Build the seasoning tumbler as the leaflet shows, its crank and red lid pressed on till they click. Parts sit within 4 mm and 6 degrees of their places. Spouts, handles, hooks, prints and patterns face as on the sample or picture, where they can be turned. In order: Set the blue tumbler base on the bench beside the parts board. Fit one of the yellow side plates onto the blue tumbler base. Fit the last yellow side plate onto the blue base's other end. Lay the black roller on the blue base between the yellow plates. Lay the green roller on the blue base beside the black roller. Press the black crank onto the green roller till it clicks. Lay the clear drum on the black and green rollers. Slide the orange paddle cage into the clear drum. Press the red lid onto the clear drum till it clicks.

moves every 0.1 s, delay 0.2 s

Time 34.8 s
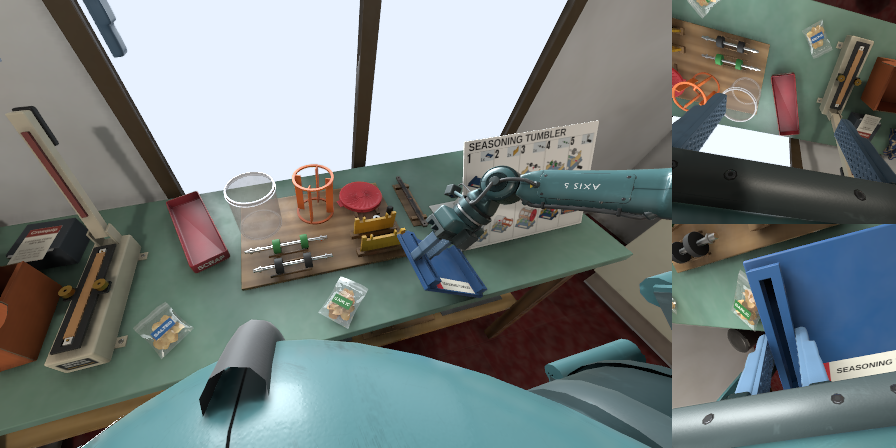C548 R547627335449585487582553521024e619544292 L426525331500600500403500475110e404486261 E485548

R491520498504500488500
R492521497504500487500
R493520498504500487500
R494519498503499488500
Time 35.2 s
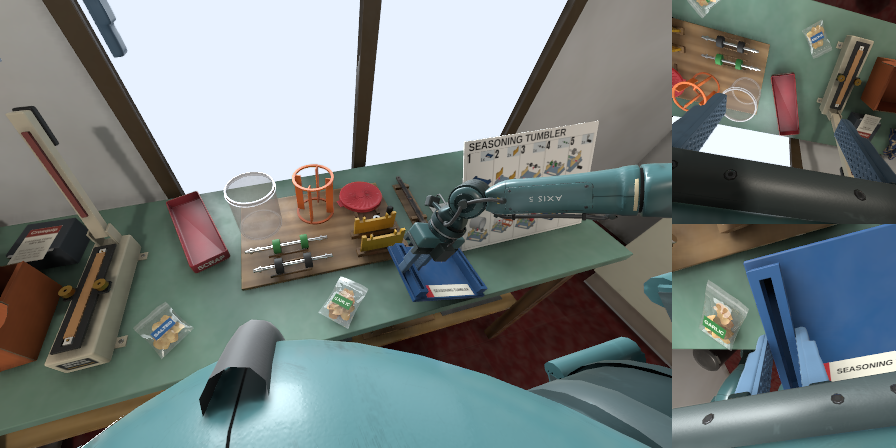C548 R543637334467594492591533523024e613545300 L426525331500600500403500475110e404486261 E485548

R495517498503499489500
R496516498503499490500
R496514499502500491500
R497511500502500493500
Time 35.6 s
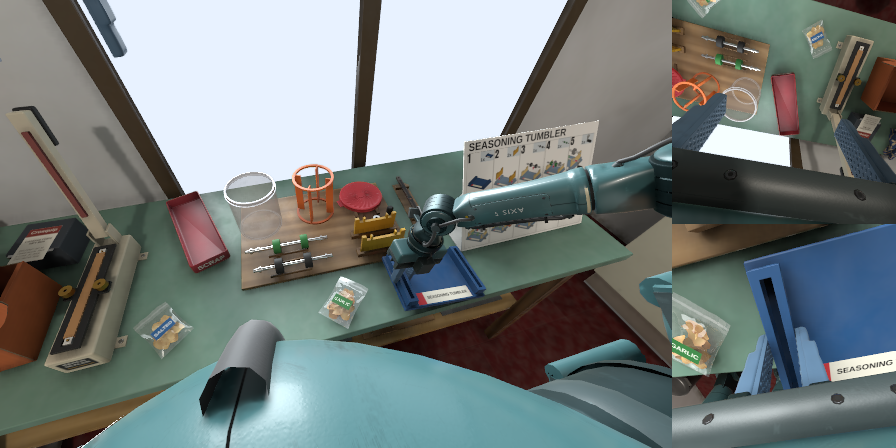C548 R540645333483599497595517524024e604548309 L426525331500600500403500475110e404486261 E485548

R498509499501499495500
R499507499501499496500e485502509
R499505499500499497500e488502507
R499501499
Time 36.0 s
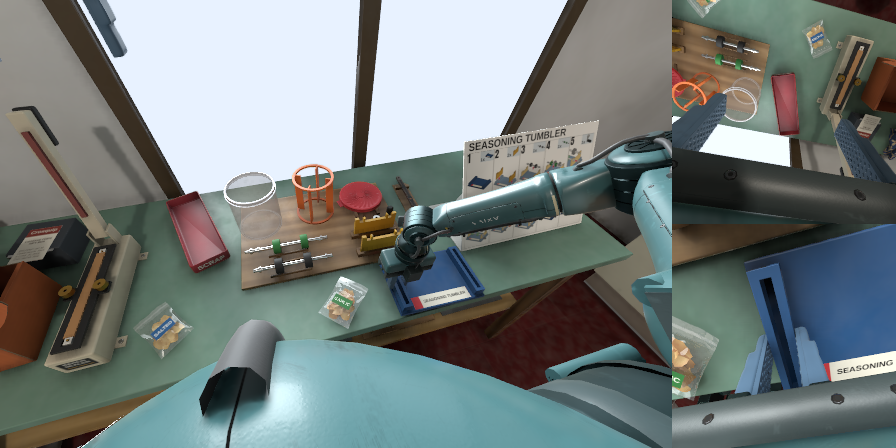C548 R539652333496600500597504525024e597551314 L426525331500600500403500475110e404486261 E485548

hold
hold
R500502499500499499514
hold
hold
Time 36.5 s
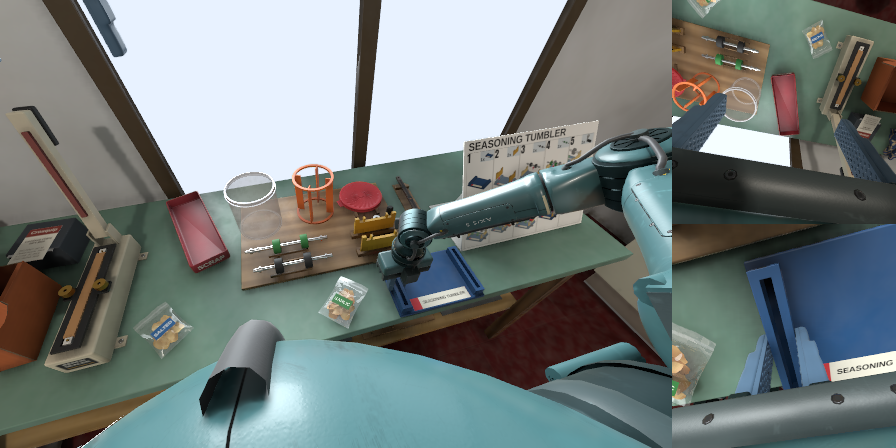C548 R539654333499600500597501525024e594551315 L426525331500600500403500475110e404486261 E485548

hold
hold
hold
hold
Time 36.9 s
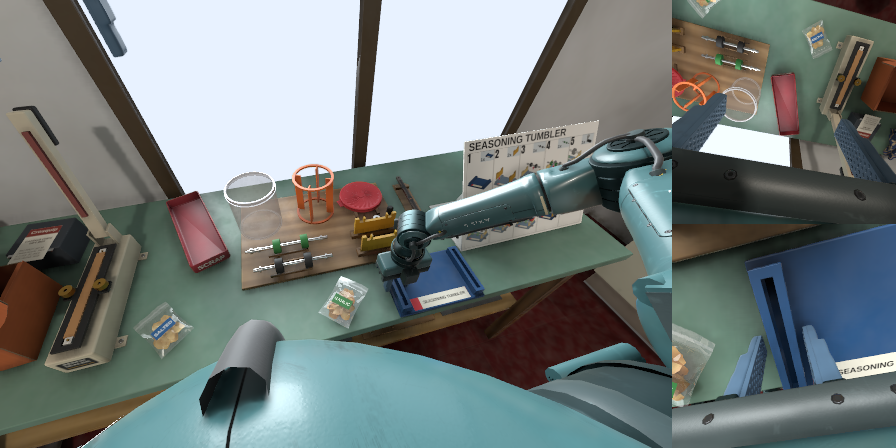C548 R539654333500600501597500525038e594551316 L426525331500600500403500475110e404486261 E485548

hold
R501501501
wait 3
R500489500
R500478500500500500486
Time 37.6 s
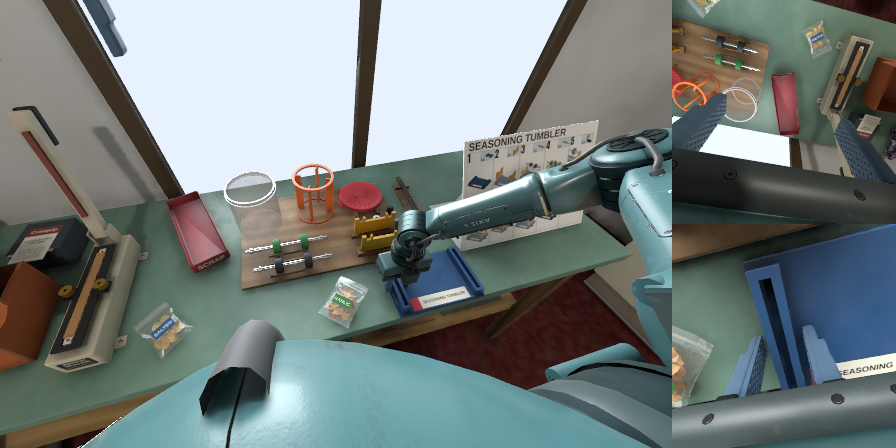C548 R539654333500600500597500526038e594551316 L426525331500600500403500475110e404486261 E485548

R500475501500497500500
R500481502499492500500
R499488506499486500500
R498492510500483500500
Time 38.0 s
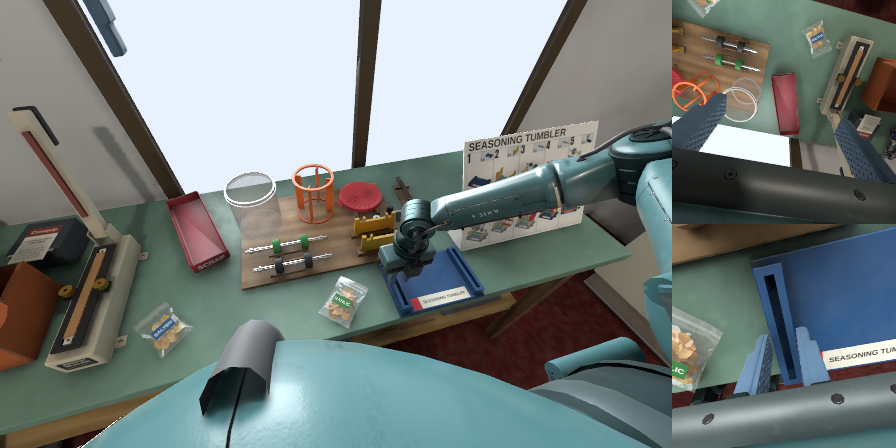C548 R539646333500600501596500528024e596548315 L426525331500600500403500475110e404486262 E485548

R497494512500481500500
R497494513500481500500
R497494513500481500500e492495505
R497494512500481500500e492494505
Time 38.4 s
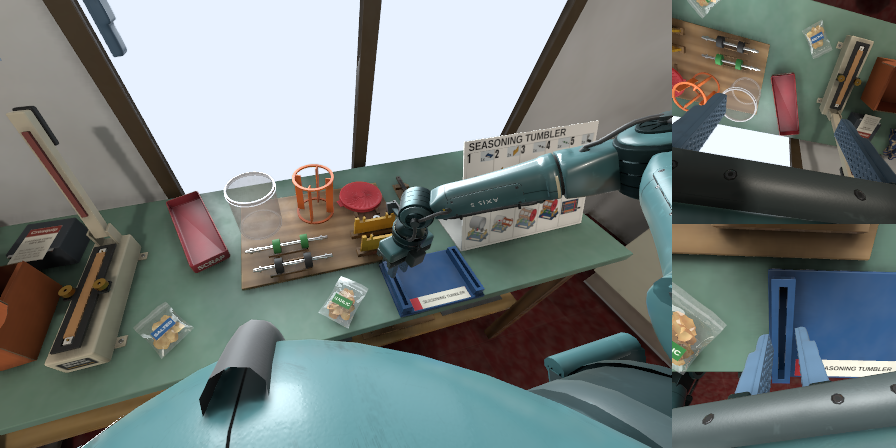C548 R538643337500600500588500548024e596546315 L426525331500600500403500475110e404486261 E485548

R496494512500480500500
R497494512500480500500
R497493512500481500500
R497493512500481500500
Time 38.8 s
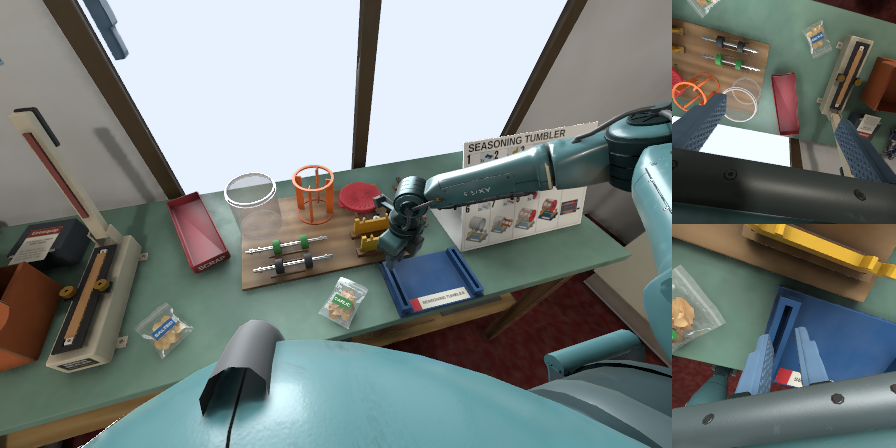C548 R537641343500600500568500574024e593544317 L426525331500600500403500475110e404486261 E485548

R496493512500481500500
R496492512500481500500
R497493512500481500500
R498493512500480500500
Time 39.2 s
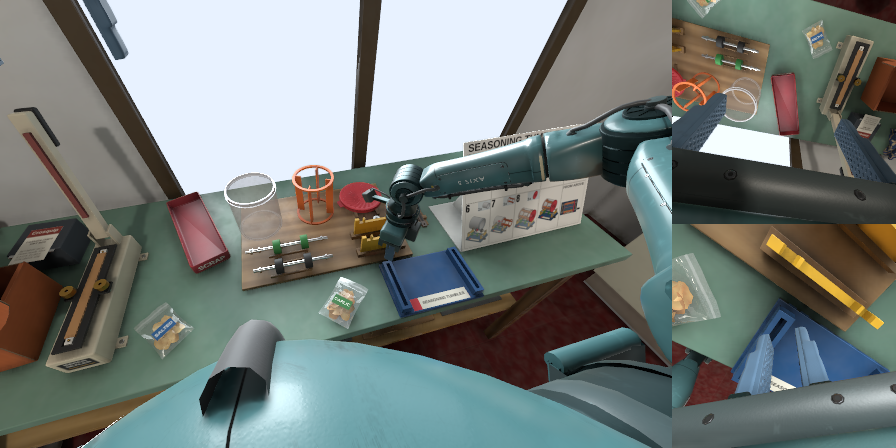C548 R535638348500600500545500589024e591543318 L426525331500600500403500475110e404486261 E485548

R498494513500480500500
R497494514500481500500
R497494514500481500500
R497494514500481500500e492495504
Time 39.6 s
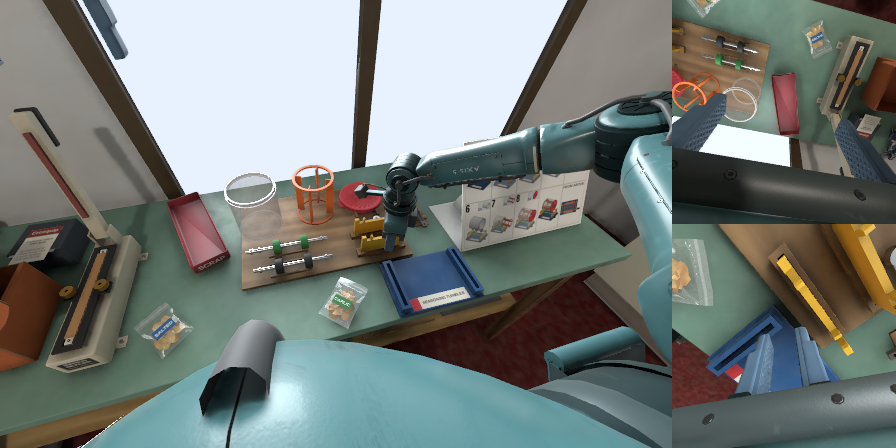C548 R535636353500600500518500598024e589542319 L426525331500600500403500475110e404486261 E485548

R498495514500481500500
R498496514500482500500
R498497513500485500500
R498497513500489500500
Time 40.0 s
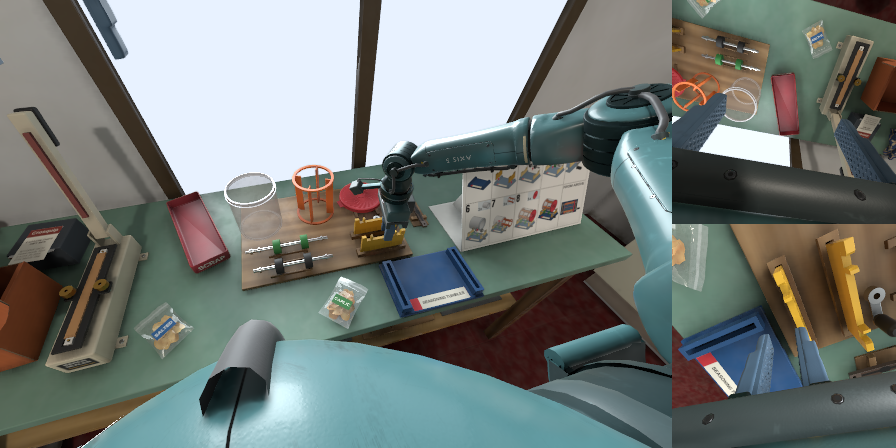C548 R534633359500600500490500600024e586541321 L426525331500600500403500475110e404486261 E485548

R498498508
hold
R500500500500500500500
hold
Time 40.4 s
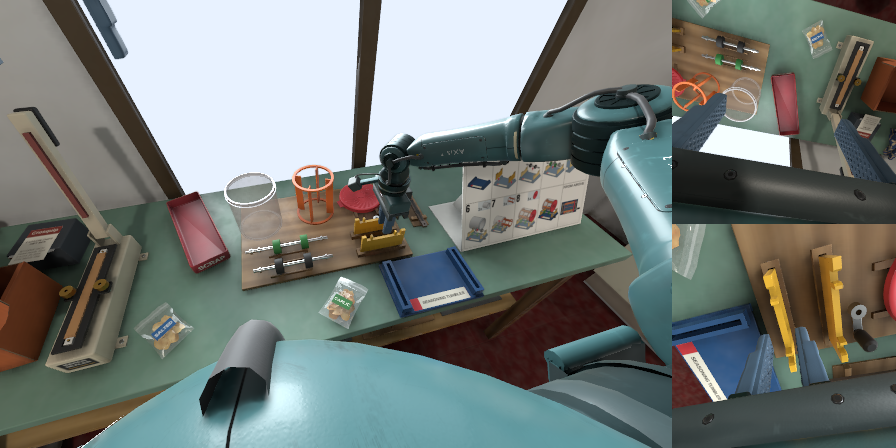C548 R533632364500600500477500597024e584542322 L426525331500600500403500475110e404486261 E485548

hold
R501512500500499500500
R502524499501499499500
R502529499501499499500
R501527500
R501523500
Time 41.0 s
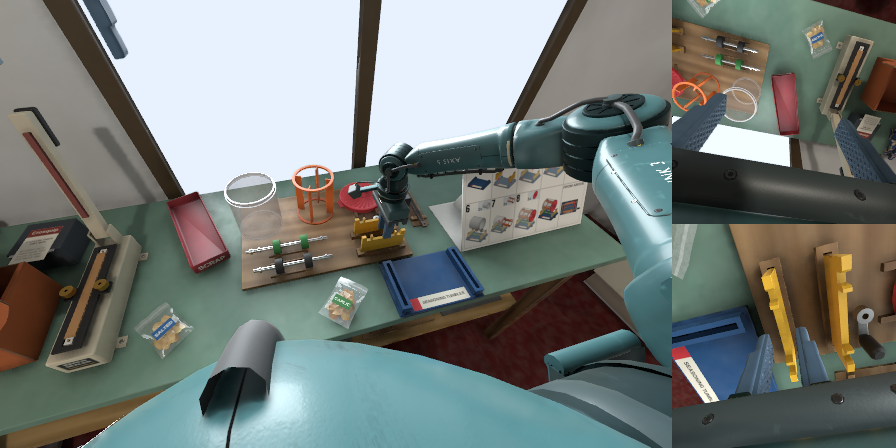C548 R533639363501600501476500597024e583544322 L426525331500600500403500475110e404486261 E485548

R500519500
R499512500
R500506500
hold
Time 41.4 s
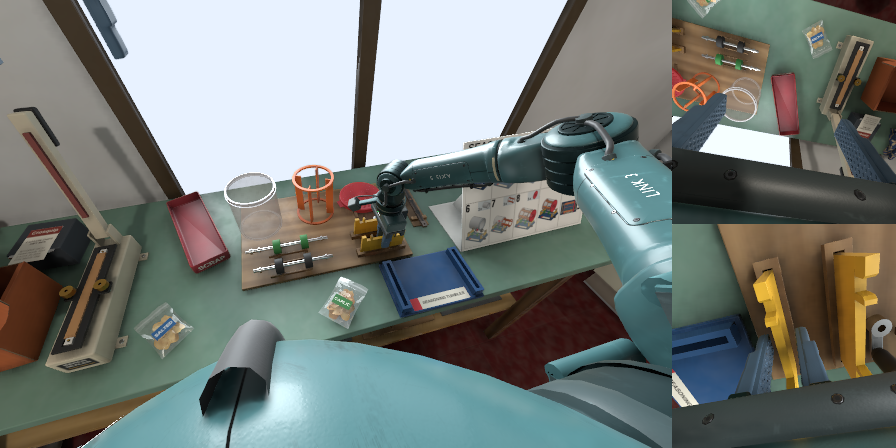C548 R534648363501600501476500597024e580550323 L426525331500600500403500475110e404486261 E485548

R500500500
R500500500500500500476
hold
hold
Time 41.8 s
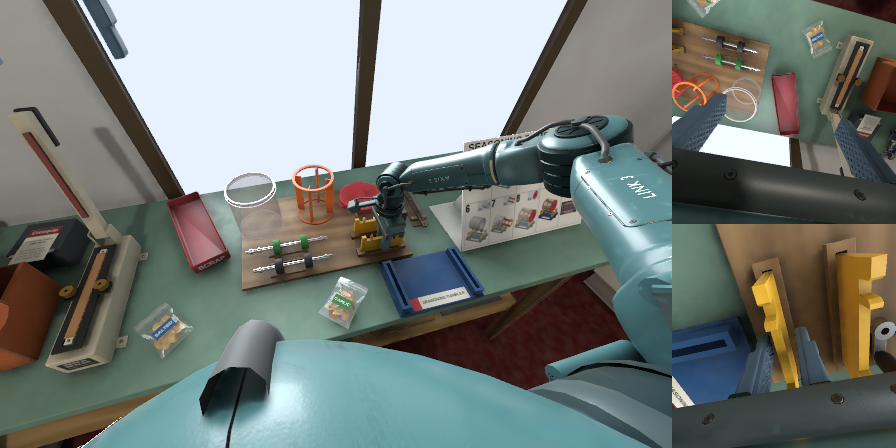C548 R534649363501600501476499597024e579551323 L426525331500600500403500475110e404486261 E485548

hold
hold
hold
hold
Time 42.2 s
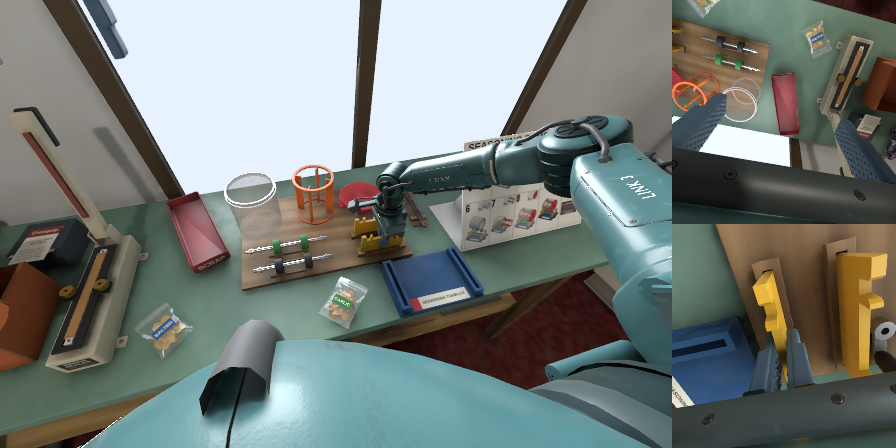C548 R534649363501600501476499597007e579551323 L426525331500600500403500475110e404486261 E485548

hold
R500489500
R501479499500501500500
R507480498500507500500
R513488496500513500500
R518493495500517500500
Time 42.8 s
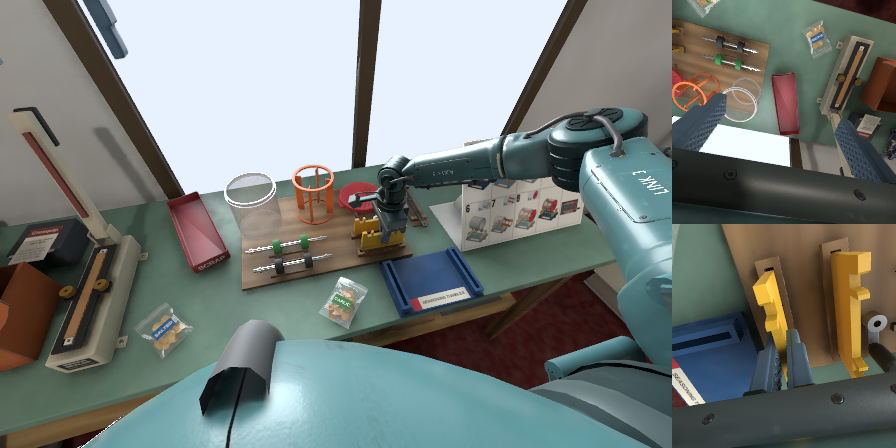C548 R534643363501600501477499597007e581548322 L426525331500600500403500475110e404486261 E485548

R520495494500518500500
R522496494500519500500
R522496494500519500500e517493492
R522496494500519500500e517494491
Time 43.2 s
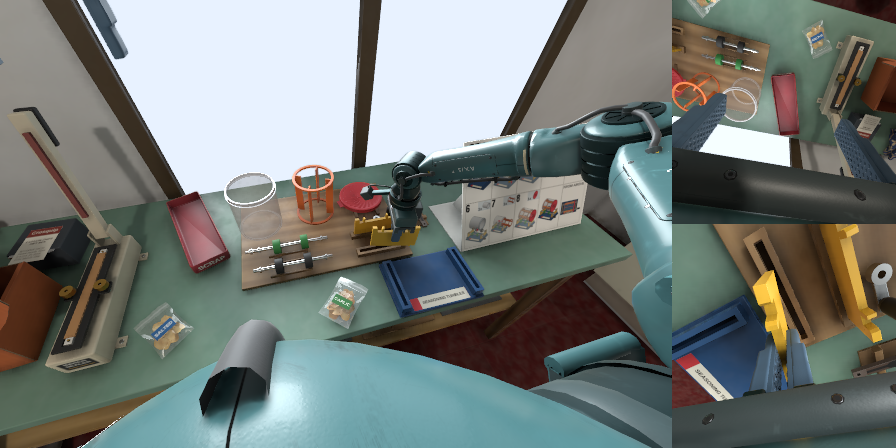C548 R542640361501600501502499600007e588546320 L426525331500600500403500475110e404486261 E485548

R522496494500518501500e519495489
R523497494500518501500e518496489
R522497494499518500500
R522496494499519500500
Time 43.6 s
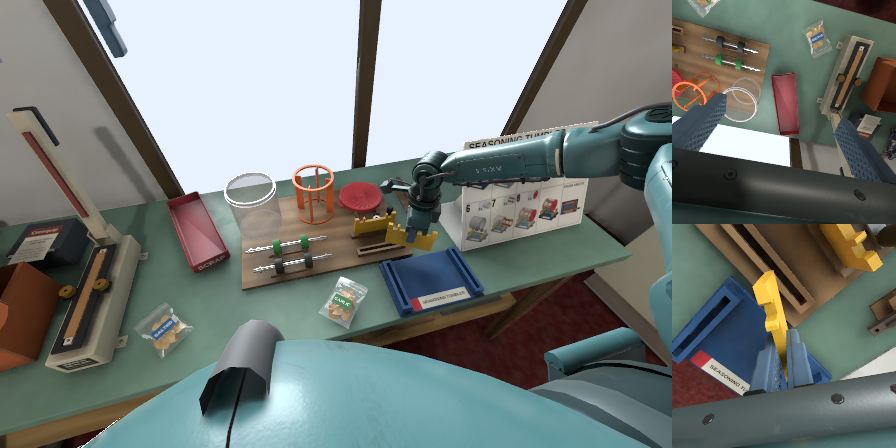C548 R551638358500600501529499596007e596543316 L426525331500600500403500475110e404486261 E485548

R522497494500519500500
R522498494500519500500
R521497494500518500500
R522497494500518500500
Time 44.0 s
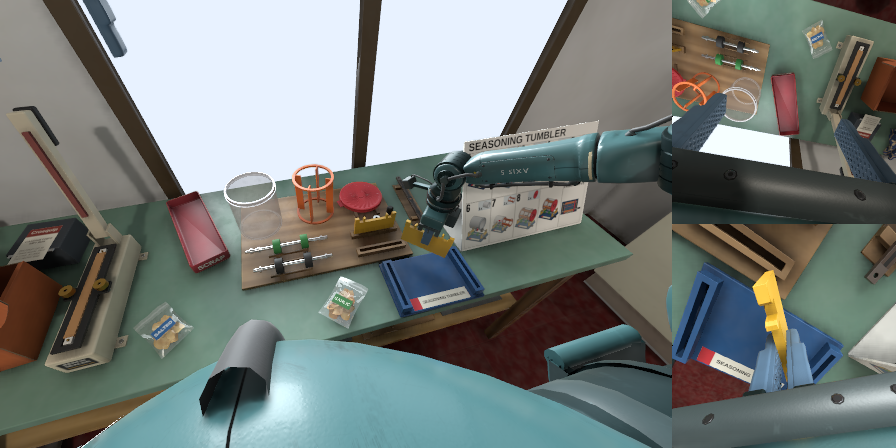C548 R560637356500600500554500584007e603542311 L426525331500600500403500475110e404486261 E485548

R522497494500518500500
R521498494500519500500
R521498495500519500500
R520500495500519500500
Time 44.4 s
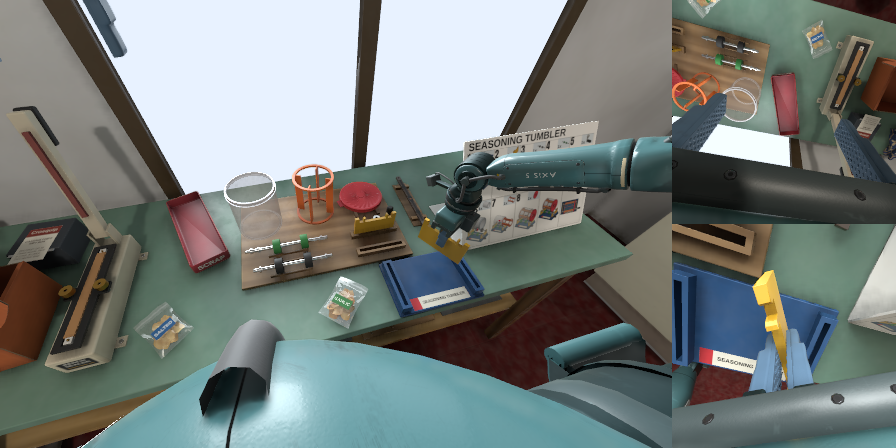C548 R569636353500600500575500567007e609541305 L426525331500600500403500475110e404486261 E485548

R519501494500518500500
R519503493500518500500
R519504492500518500500
R517504493500515500500
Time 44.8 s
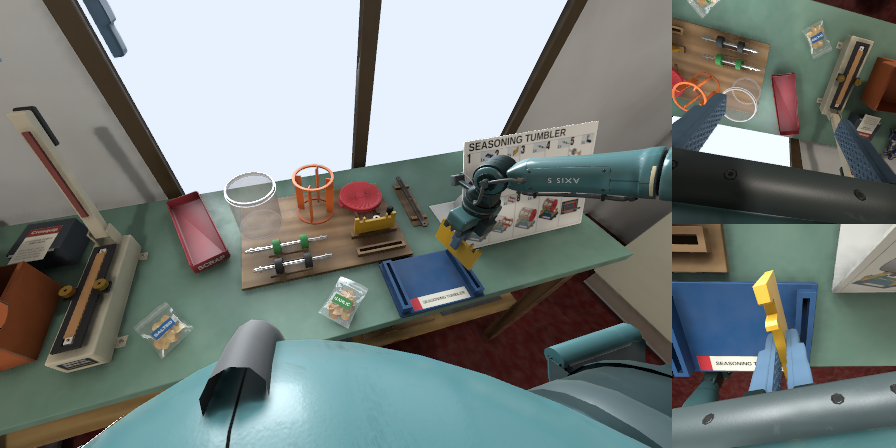C548 R578636350500600500590500544007e614541299 L426525331500600500403500475110e404486261 E485548

R513503494500511500500
R507502497500506500500
hold
R501500500
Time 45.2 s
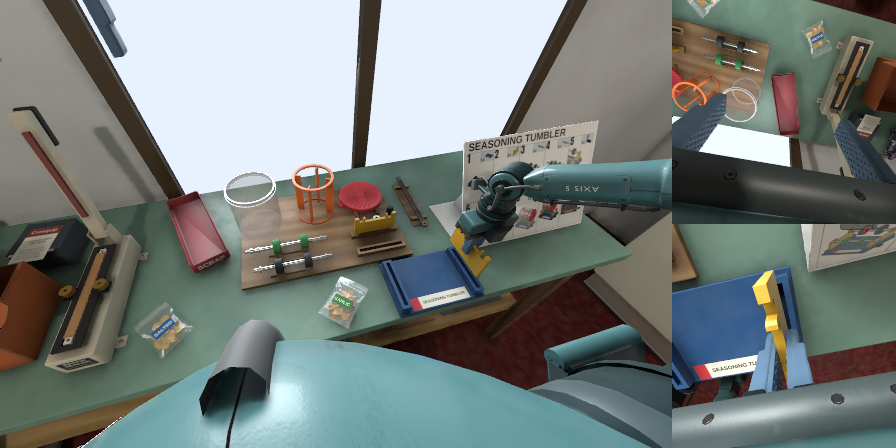C548 R584637348500600501597500525007e618542295 L426525331500600500403500475110e404486261 E485548

hold
R500500499499500500500
R501501497497500499500
R502503494495500498500
R502504492494500498500
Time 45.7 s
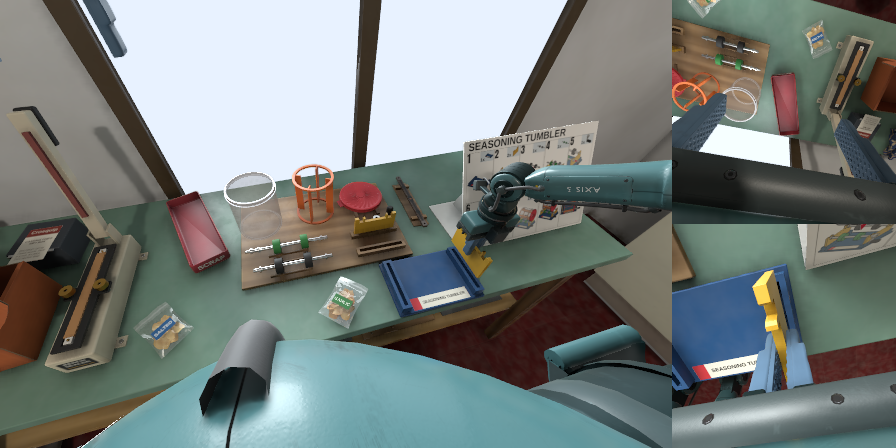C548 R584637347500600500597500524007e618542294 L426525331500600500403500475110e404486261 E485548

R502504492494500498500
R501505495
R500507498
R500507500
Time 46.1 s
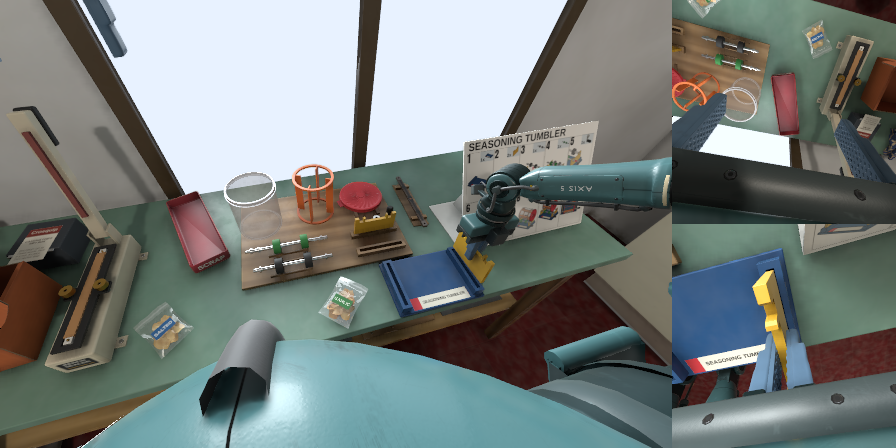C548 R585639344503600492597499524007e616542296 L426525331500600500403500475110e404486261 E485548

R500507500
R500505502
R499503503
R499503502502500500500
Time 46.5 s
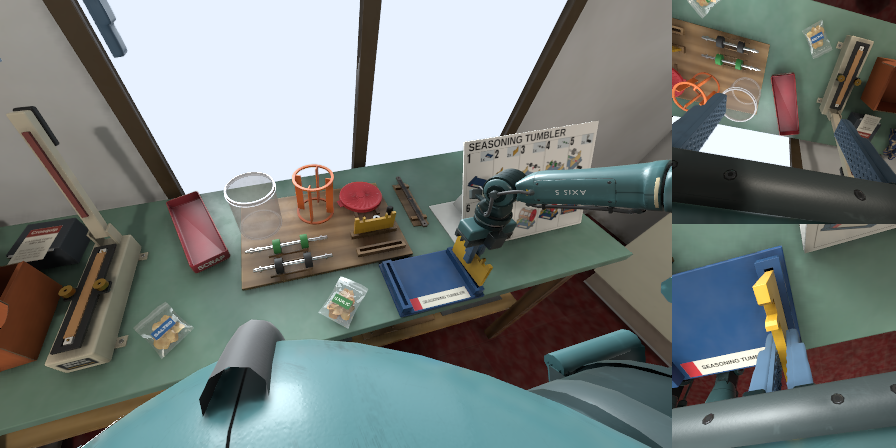C548 R585642344503600491597499524007e616543297 L426525331500600500403500475110e404486261 E485548

R500506500504500501500
R501510499505500501500
R501513499505500501500
R501513500
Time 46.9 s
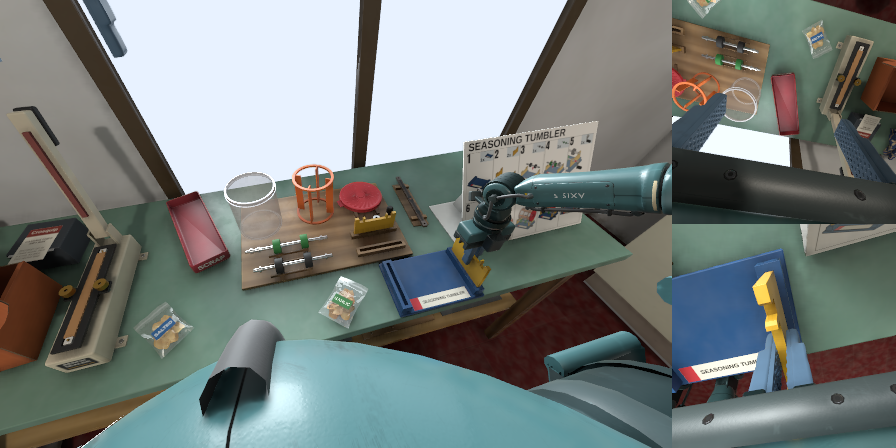C548 R585644344502600494597499524007e616544298 L426525331500600500403500475110e404486262 E485548

R501511500
hold
R500503500
hold
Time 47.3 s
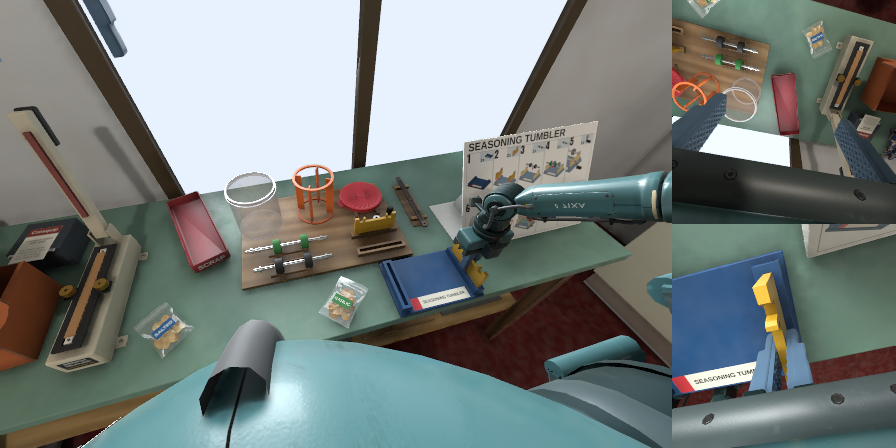C548 R585648344501600499597499524007e616545297 L426525331500600500403500475110e404486262 E485548

hold
hold
R500503500499500500513
hold
hold
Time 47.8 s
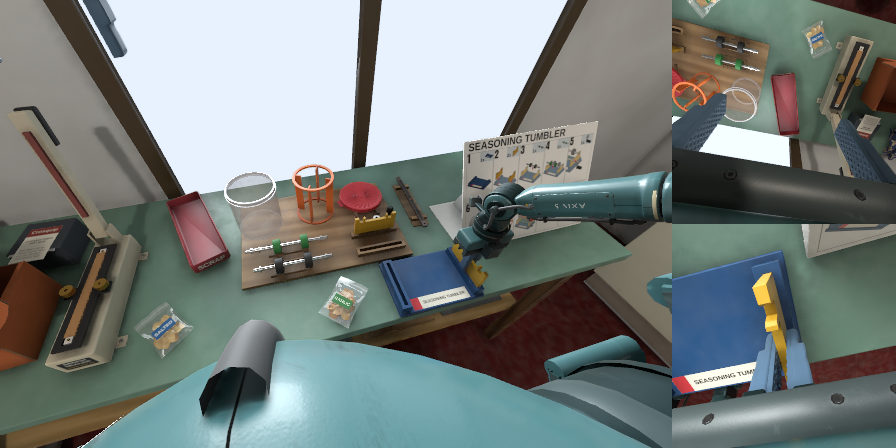C548 R585647344501600499597499524007e616545297 L426525331500600500403500475110e404486262 E485548

hold
R500499500
hold
hold
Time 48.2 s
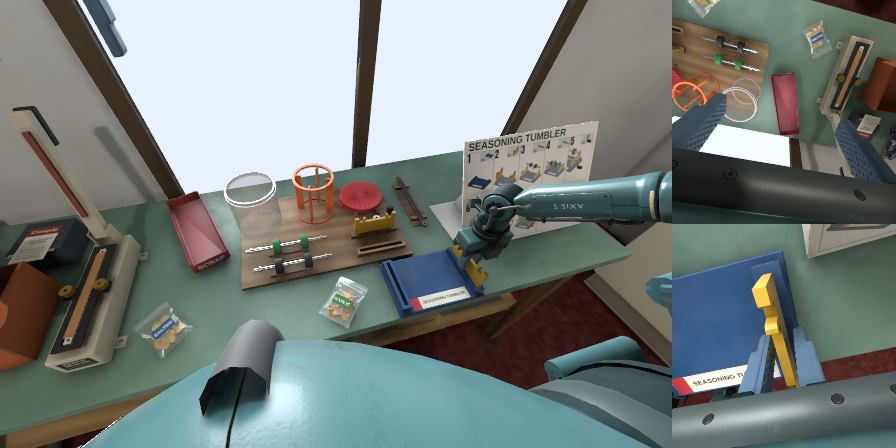C548 R585648344501600498597499524020e616545297 L426525331500600500403500475110e404486262 E485548

R500488500
R500477500500499500504
R500470500500496500500
R500469500500492500500
R498467502500487500500
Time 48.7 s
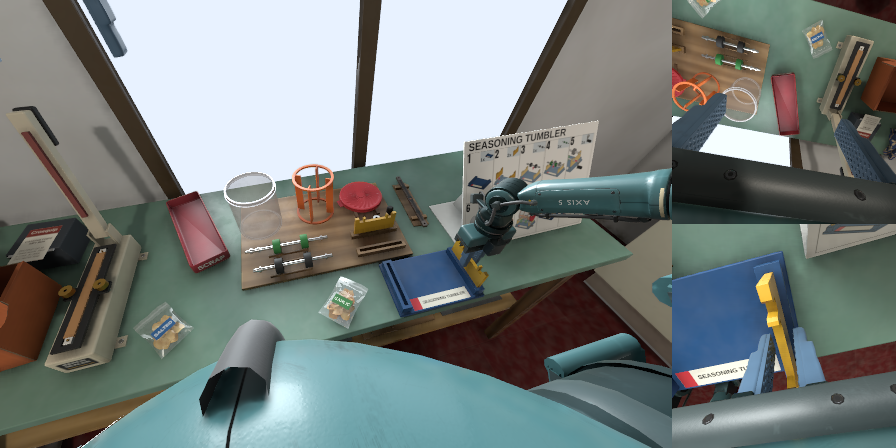C548 R585643344501600498597499525023e617544295 L426525331500600500403500475110e404486261 E485548

R495465504499483500500
R491464507499481501500
R487467510499481501500
R482471514500480501500
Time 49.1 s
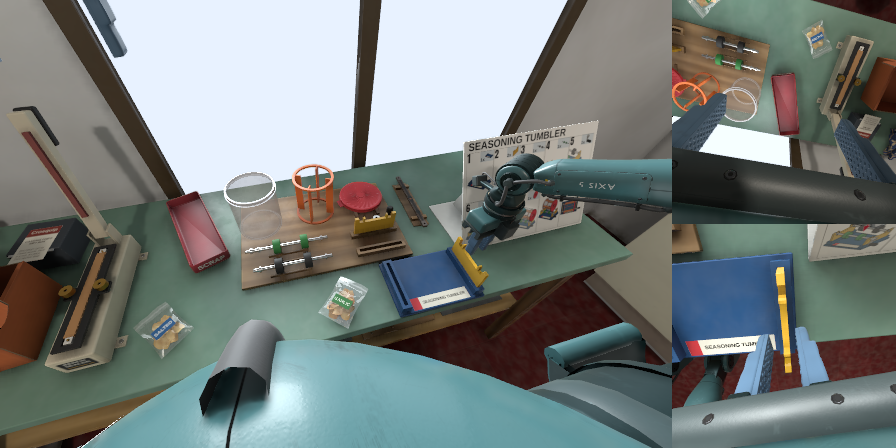C548 R584630345502600498591499541024e620541291 L426525331500600500403500475110e404486261 E485548

R479474517500480500500
R476479518500481500500
R473483520500481501500e481491524
R471487521500481501500
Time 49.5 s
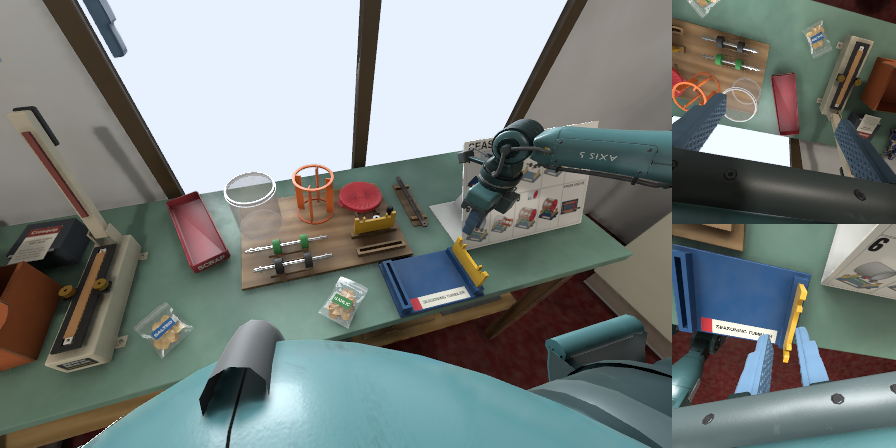C548 R577617351501600498576500565024e618538294 L426525331500600500403500475110e404486261 E485548

R470489521500481500500
R470491520500481500500
R469492519500481501500
R468492519501481501500
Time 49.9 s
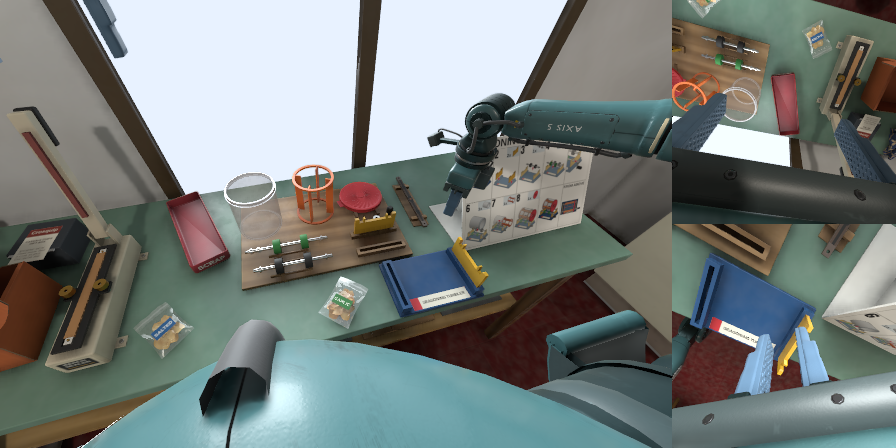C548 R566611359501600499555501584024e610535304 L426525331500600500403500475110e404486261 E485548

R468492518501481501500
R468490517500481500500
R469488516500481500500
R469486514500481501500
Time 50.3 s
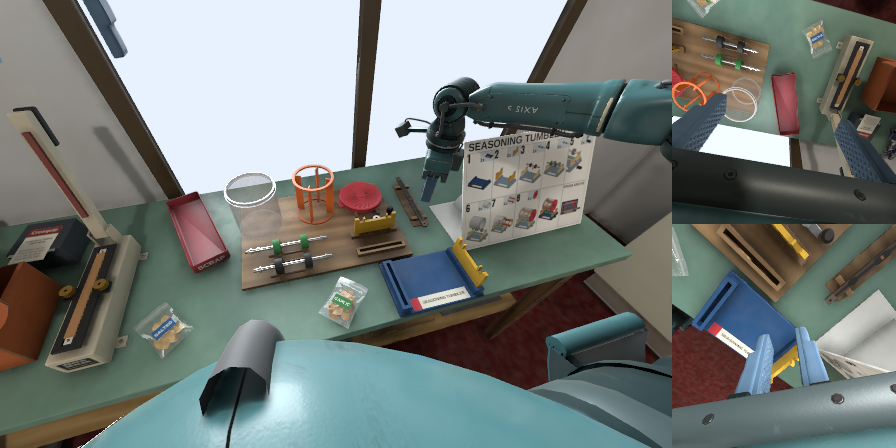C548 R553607368500600499529501596024e599534313 L426525331500600500403500475110e404486261 E485548

R469485513501481501500
R470484512501481500500
R471484511500482500500
R475486510500485501500
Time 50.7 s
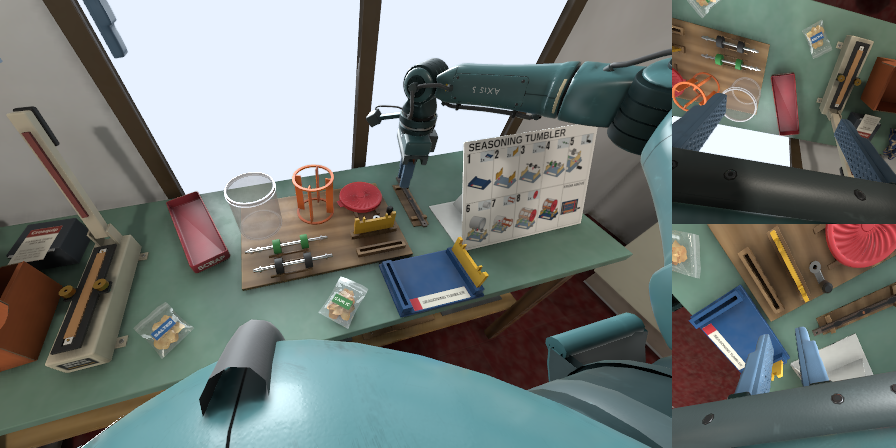C548 R540602374500600499501501600024e588533320 L426525331500600500403500475110e404486261 E485548

R480491510500489501500
R489496506500494500500
R496499502
hold
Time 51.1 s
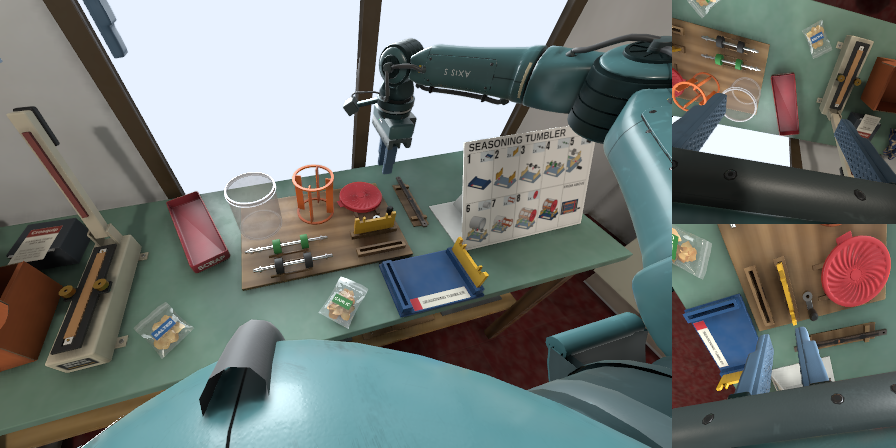C548 R529596379500600499479501598024e578532324 L426525331500600500403500475110e404486261 E485548

R501500500501500500500
hold
hold
hold
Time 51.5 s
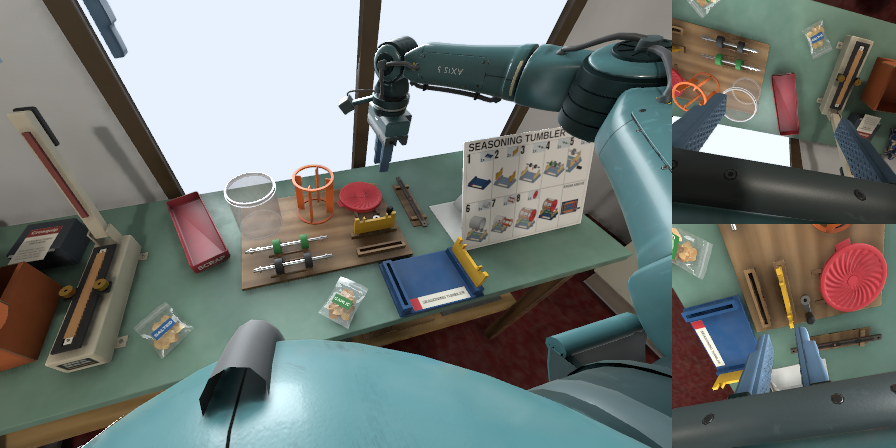C548 R528596379500600500477500597024e577532324 L426525331500600500403500475110e404486261 E485548

R500504500e499500500 L500504500e500504500
R500510500e499506500 L500510500e500510500
R500516500e499515500 L500517500e500517500
R500522500e500521500 L500522500e500521500
